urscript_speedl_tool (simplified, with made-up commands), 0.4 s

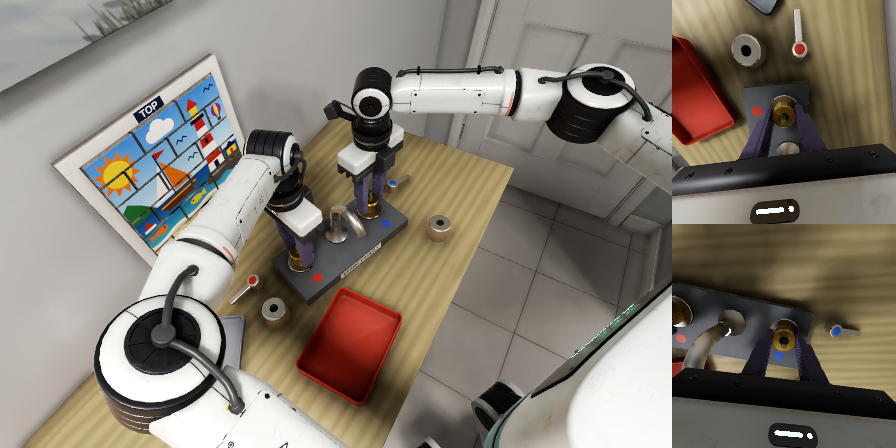R 35 599 496, 0 100 0, 72 0 70, 36. L -109 599 372, 0 100 0, -70 0 72, 36. Base. Camera 660, -5 81 59, 100 6 0

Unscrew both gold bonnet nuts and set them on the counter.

right: speedl(in_tool([-0.002, -0.001, 0.001, -0.01, 0.00, -0.05]), a=5)
right: rq_move(161)
left: speedl(in_tool([0.000, -0.002, 0.001, -0.01, -0.01, -0.05]), a=5)
left: rq_move(161)
set_base([0.000, 0.000, 0.000])
